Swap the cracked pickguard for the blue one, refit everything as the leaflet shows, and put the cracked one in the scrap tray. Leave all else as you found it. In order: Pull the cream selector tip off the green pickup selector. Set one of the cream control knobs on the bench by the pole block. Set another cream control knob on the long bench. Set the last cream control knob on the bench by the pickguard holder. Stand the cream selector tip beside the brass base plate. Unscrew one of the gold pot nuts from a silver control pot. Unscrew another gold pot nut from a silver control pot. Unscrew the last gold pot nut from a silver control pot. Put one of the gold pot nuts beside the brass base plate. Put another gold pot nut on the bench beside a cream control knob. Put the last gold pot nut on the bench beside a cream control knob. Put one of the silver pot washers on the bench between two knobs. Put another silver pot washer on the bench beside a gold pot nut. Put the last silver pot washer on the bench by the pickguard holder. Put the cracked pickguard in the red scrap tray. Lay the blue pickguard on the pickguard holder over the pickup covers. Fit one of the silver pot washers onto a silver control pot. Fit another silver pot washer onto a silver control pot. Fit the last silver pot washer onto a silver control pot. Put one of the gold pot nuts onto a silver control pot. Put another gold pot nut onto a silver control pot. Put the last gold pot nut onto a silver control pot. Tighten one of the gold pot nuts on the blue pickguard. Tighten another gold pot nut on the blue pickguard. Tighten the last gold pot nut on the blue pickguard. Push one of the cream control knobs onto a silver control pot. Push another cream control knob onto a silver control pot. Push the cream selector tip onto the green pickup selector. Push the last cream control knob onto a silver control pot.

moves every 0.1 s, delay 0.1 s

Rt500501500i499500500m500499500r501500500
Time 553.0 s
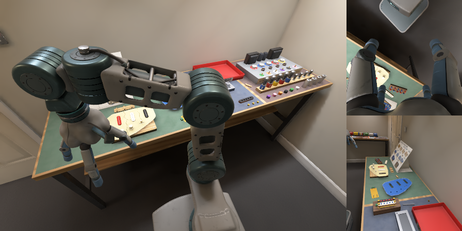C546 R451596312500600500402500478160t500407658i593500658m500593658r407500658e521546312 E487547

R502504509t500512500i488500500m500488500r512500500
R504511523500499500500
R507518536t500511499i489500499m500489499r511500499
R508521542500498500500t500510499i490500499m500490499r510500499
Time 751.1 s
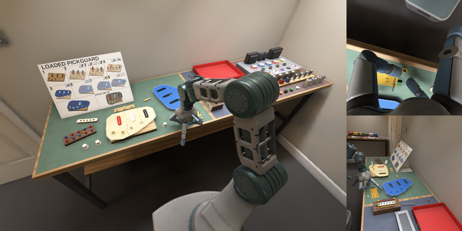C546 R521652386501599511401500511020t500480627i624500638m500519627r376500638e553554324 E487547

R465474492498477499500
R450488489499473499500
R442497488499470500500
R442500487499468500500
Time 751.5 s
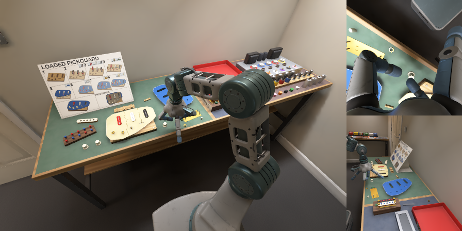C546 R501645382498600508404500472020t500480627i624500638m500519627r376500638e546553325 E487547

R442500488499467500500
R442500488499466501500e470510511
R442500488500466501500e469510509
R443500487501467501500e467512508
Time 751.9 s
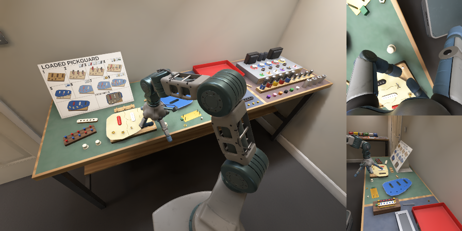C546 R476645377494600505430500428020t500480627i624500638m500519627r376500638e532557329 E487547

R442500487501469502500
R443500488501470502500
R445500489501473502500
R448503489501478502500
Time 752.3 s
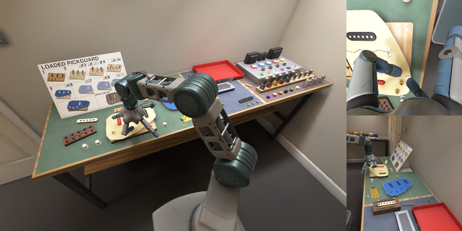C546 R451645371491600503469500405020t500480627i624500638m500519627r376500638e516562333 E487547

R465511492501486502500
R483518496500493501500
R495517500500497501500
R499513501
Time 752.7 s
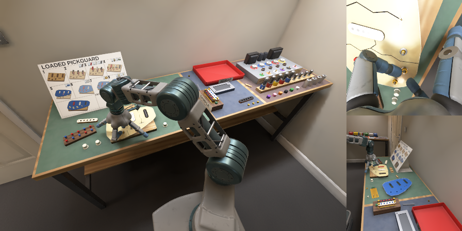C546 R441651369489599501483500401020t500480627i624500638m500519627r376500638e508566335 E487547

R501507500
R501502500
hold
hold
Rt500505500m500495500
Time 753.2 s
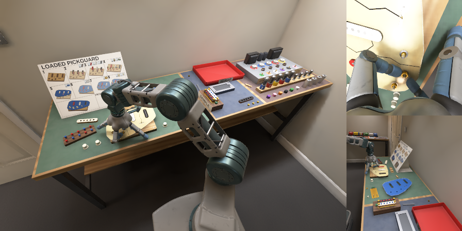C546 R441653369489599502483500401020t500480627i624500638m500519627r376500638e508566335 E487547

hold
Rt500505500
Rt500505500m500495500
Rt500505500m500495500
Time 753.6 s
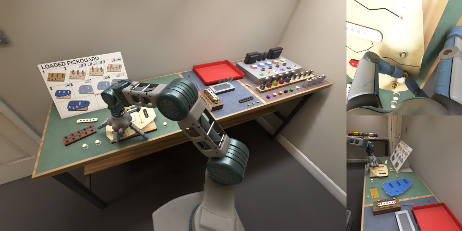C546 R441653369489599502483500401009t500486627i624500638m500514627r376500638e508566335 E487547

Rt500505500m500495500
Rt500500499m500500499
Rt500501498i498500501m500498497r502500501
Rt500501497i496500504m500497496r504500504
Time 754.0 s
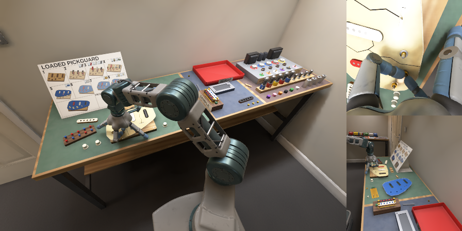C546 R441653369489599502483500401006t500488627i624500639m500513627r377500639e508566335 E487547

Ri493500506r507500506
Rt500502499i493500505m500496498r507500505
Ri493500505m500496497r507500505
Rt500503498i493500505r507500505
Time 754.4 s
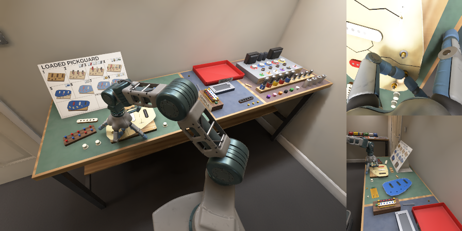C546 R441653369489599502483500401006t500488627i616500645m500513627r384500645e508566335 E487547

Rt500503498i505500496r495500496
Ri505500496r495500496
Ri505500496r495500496
Ri504500497r496500497
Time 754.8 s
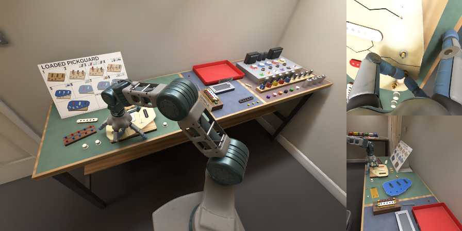C546 R441653369489599502483500401006t500488627i619500642m500513627r381500642e508566335 E487547

Ri504500496r496500496
hold
hold
hold
hold
